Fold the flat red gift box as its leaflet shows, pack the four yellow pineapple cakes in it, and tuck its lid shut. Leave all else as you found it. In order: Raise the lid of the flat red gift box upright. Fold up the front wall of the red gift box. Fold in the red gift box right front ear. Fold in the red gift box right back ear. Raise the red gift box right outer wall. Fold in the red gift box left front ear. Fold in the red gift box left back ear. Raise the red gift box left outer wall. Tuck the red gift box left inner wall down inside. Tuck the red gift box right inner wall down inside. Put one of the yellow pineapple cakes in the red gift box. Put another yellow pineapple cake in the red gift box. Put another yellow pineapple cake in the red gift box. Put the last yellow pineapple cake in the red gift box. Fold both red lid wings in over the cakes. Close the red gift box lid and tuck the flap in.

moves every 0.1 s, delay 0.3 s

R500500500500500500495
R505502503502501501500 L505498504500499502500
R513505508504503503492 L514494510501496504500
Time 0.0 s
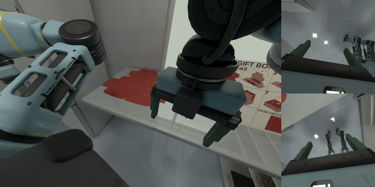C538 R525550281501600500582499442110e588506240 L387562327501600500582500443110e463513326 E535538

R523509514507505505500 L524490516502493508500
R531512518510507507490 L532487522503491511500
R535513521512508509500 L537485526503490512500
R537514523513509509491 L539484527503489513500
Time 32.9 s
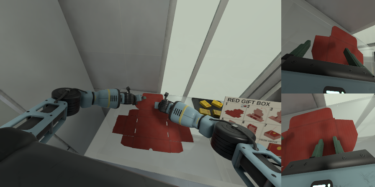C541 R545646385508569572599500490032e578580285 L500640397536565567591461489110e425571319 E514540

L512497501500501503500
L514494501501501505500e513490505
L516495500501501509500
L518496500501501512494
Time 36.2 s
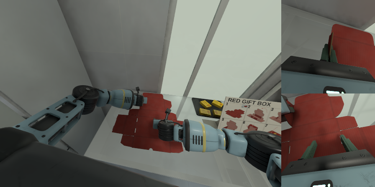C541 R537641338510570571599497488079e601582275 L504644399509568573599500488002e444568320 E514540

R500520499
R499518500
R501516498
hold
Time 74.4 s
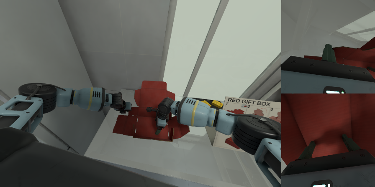C541 R530647335487599502511500599090e591570285 L479644368520589540598482490000e406561315 E514540

L513489485499501493500
L518488483499501491500
L523489482498501488500e493500496
L529492484498500484500e495504497
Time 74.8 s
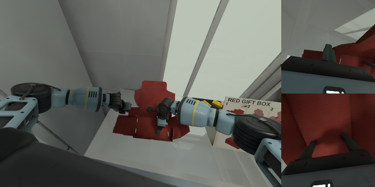C541 R530647335487599502511500599090e591570285 L481639363525588540597477490000e402559313 E514540

L530491487498500481500
L533496491497500480500
L535501498498500482500
L534510505499500489500
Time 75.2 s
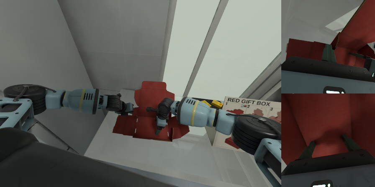C541 R530647335487599502511500599090e591570285 L491634355545581538589455490000e399561311 E514540

L530516510
L523517513
L513514512500500501500
L500502502
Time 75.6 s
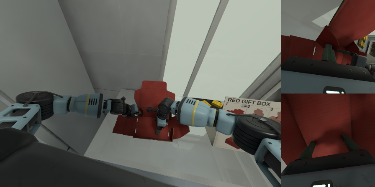C541 R530647335487599502511500599090e591570285 L506637356558573537580440491000e406569313 E514540

L489491493499501500500e486491496
L479487491499500498500e475487492
L474488493
L470493498500500507500
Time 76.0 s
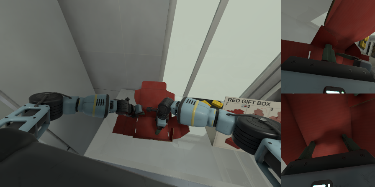C541 R530647335487599502511500599090e591570285 L507638356558573536580441491000e407570314 E514540

L468497501501501516518
L467500496500501521500
L467503487498501522540
L469503484496502520500e498483501
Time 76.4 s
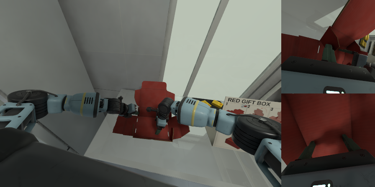C541 R530647335487599502511500599090e591570285 L494633354551578537586449490000e398563311 E514540

L474505484495502517535e500486502
L479507488492503514500
L482512492489503513533
L484513496487503511500
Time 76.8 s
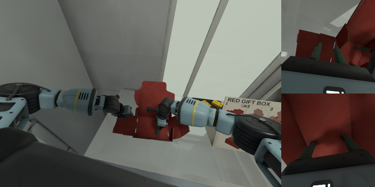C541 R530647335487599502511500599090e591570285 L481634347527591533596475490054e397556311 E514540

L485516496485503510532
L487517497484503509500
L490516498485503507500
L494510500491502504500
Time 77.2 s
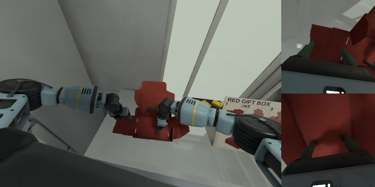C541 R530647335487599502511500599090e591570285 L473639343511598514599490488102e400554313 E514540

hold
L500502502
hold
hold
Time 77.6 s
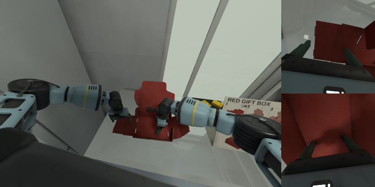C541 R530647335487599502511500599090e591570285 L470643342505600500599495486110e404556315 E514540

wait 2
L501507502
L501512502
L501514501e506503502
L501512501499500500500
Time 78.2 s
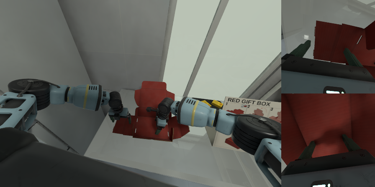C541 R530647335487599502511500599090e591570285 L470644342505600500599495486110e404556315 E514540

L501508502
L501508501
hold
hold
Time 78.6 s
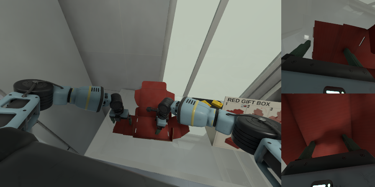C540 R530648336487599502511500599090e591571285 L471647343504600500599496486110e406557316 E514540

L503506501
L505504501
L510504500
L513504500501500498500
L511503500508500497500
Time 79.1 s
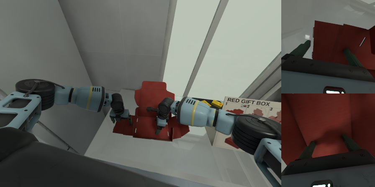C541 R530648336487599502511500599090e591570285 L471648343503600500599497486110e407557316 E514540

L506503501515500496500
L506502500518500495500
L506502500518500495500
L506500500516499496500
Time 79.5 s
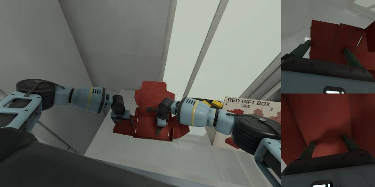C541 R531648336487599502511500599090e591570285 L473647343504599512599497486110e406557316 E514540

L507498500513499496500
L508495501511498496500
L510491501509496497500e502501501
L512487500505497498500
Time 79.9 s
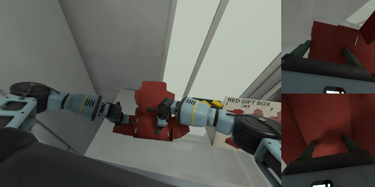C541 R530648335487599502511500599090e591570285 L473646342507593537599497488110e402560313 E514540

L515485499502498497495
L519483498501500497500
L521484497500502497475
L522487496499503497500
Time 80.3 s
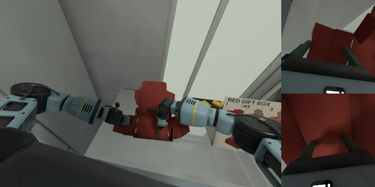C541 R531648336487599502511500599090e592570285 L475641343505588547600498493110e403559314 E514540

L515491499499503498470
L501496504499501500500
L491502506500500502467
L490505507500500502500e496497499
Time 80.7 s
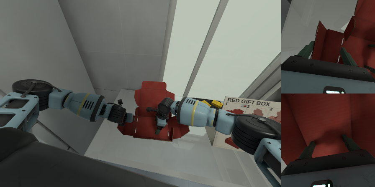C541 R530648336486599502511500599090e591570285 L481634341507588547599497489071e405557315 E514540

L494507505500500501466
L497508504
L498510502
hold
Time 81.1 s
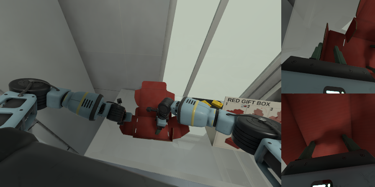C541 R530647335487599502511500599090e591570285 L477635343505588547599500489024e404556315 E514540

L500504501
hold
hold
L501502502499500500486
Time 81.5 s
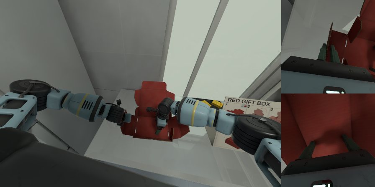C541 R530647335487599502511500599090e591570285 L476637343505588547599500489014e403557315 E514540

hold
hold
hold
L503499502
L504491502
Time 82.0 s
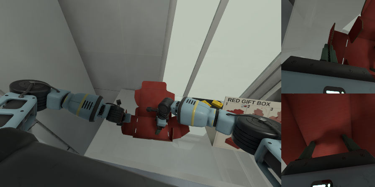C541 R530647335487599502511500599090e591570285 L476637343505588547599500490002e404557315 E514540

L506483502
L511477501
L515475501e509486505
L520477500e515486508
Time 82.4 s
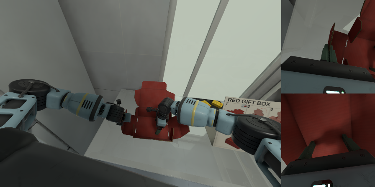C541 R530647335487599502511500599090e591570285 L477634343505588547599500489002e403555315 E514540

L523481500500500500500
L526486500
L528490500
L527494500
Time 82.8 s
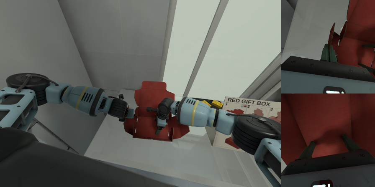C541 R530647335487599502511500599090e591570285 L484624342505588546599500489002e409550318 E514540

L523497500500500499514
L514498501e512497503
hold
hold
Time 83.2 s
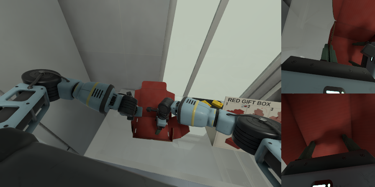C541 R530647335487599502511500599090e591570285 L495621341504588546599501489003e419550321 E514540

L498502502500500500508
L490494503499500499500
R500514500 L479485504499500497500
R500502500 L467484506498500496500
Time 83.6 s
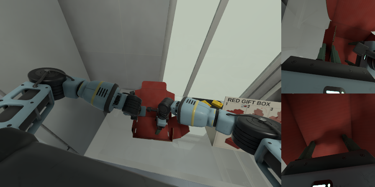C541 R530647335487599502511500599090e591570285 L497620341505588547599500489023e420549321 E514540

R500486500500500500504 L461488508497500496500
R500464500e509478501 L466492507496500497500e462492481
R503450500500500501512e511470501 L475496504496500499500
R512452499497500505500e518477496 L487500501
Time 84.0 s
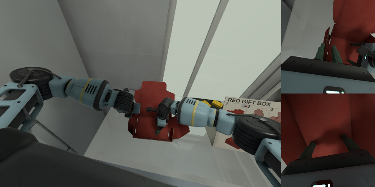C541 R530647334487599501511500599091e592569284 L486614341509589545599495489024e403546314 E514540

R523459500494500509504e525485490 L495503501499500500500
R535474504495500508500e527493487
R543488507496500505500e525498486
R539500507497500503500e517502490
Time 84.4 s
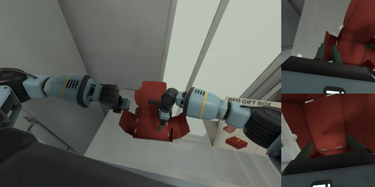C541 R534626335482598500511502599110e601559283 L477612344511590542599493489024e396544310 E514540

R530502509
R516503506
R506504502
hold
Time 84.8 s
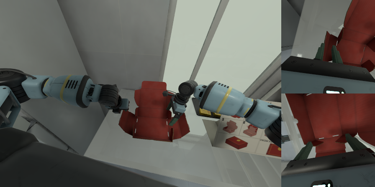C541 R550621338475597495511508599110e608558278 L477612344511590542599493489024e396544310 E514540

hold
hold
hold
R499501499
R499501498 L500501499
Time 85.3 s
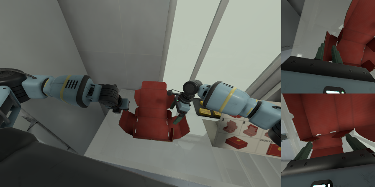C541 R553621339475597495511508599110e609558278 L477612344511590541599493489024e396544310 E514540

R499501498
hold
hold
R500507500499500500500 L487504502498500502497
R500513500498500500500 L475509505496500503500
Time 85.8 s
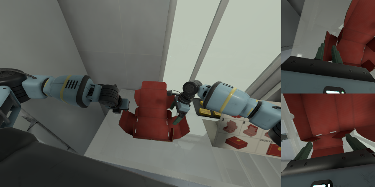C541 R552621338475597495511508599110e609558278 L477612343511590541599493489024e396544310 E514540

R500514500498500500500 L474517506496500503500
R500511499498500500500 L481523505498501503500
R500507494 L490527502
R499506487 L497527500
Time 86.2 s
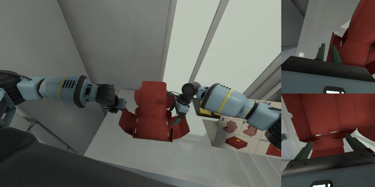C541 R553625338475597493511510599110e608561278 L469616345508592538599496490021e392545307 E514540

R498506484498500500500 L500518500
R498507485498500500500
R499509491504500500500
R499511496509500499489e511501491
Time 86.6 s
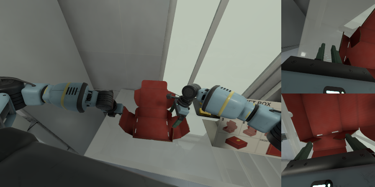C541 R552626335475597493511510599110e610561277 L466626346507593537599497489021e392550307 E514540

R496511501508500499500e504501497
R491510504503500500478
R488510505502499500500
R488510506504499499490
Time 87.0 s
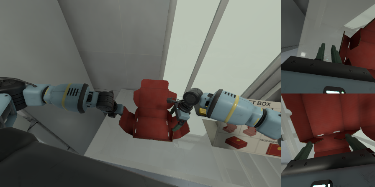C541 R551628333476597504511498599098e614561274 L466626346507593537599497489021e392550308 E514540

R490513506505500499500
R491514506508500499491 L502500501499500499506
R493516506512501498500 L512500500499500496500e503498502
R495516506514501498500 L521500499500500492507e505500504
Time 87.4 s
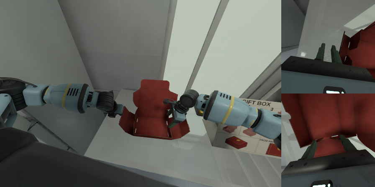C541 R546629336477597512511491599077e612562275 L466626346507593537599497489021e392550308 E514540

R498514502509500498500 L527499498501500489500
R501512499 L527500497501499488505
L528499498501499486500
R502511499498500499485 L527503498502499485503
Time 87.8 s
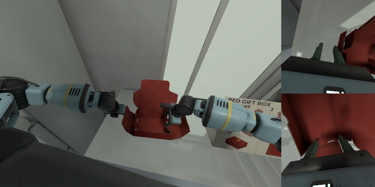C541 R543631338478593529511473596067e613564274 L474626345517591537598486489034e393551309 E514540

R502513496492501500500 L526506498503499484500
R501516492485501500471 L525508498504499484500
R502517491482501500500 L520509499502499487500
R503516491482501501500 L516508499500499490500e501511498
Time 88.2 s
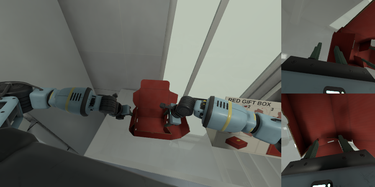C541 R543632337477594525510477597052e612564275 L486626344536584541593465490042e394557309 E514540

R504515492487501501500 L514507499500499491500e501510498
L514508499500500491500
L513509499500500491500
R505514496497500498500 L514508499500500492500
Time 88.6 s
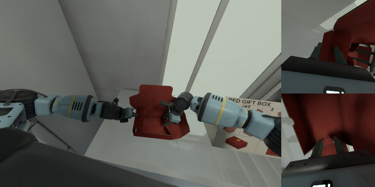C541 R542633335475597506511497599036e608565277 L493629343549575544586449491042e394563307 E514540

L509507500500500496500
L504504501
L501502501
hold
